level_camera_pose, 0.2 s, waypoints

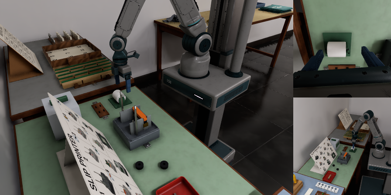R -132 512 887, 0 100 0, 60 0 -80, 94. Base. Camera 610, -1 55 83, 100 2 0
R467628472500600500560500420094 B500500500

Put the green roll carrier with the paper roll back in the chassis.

R464631474499600500553501415094
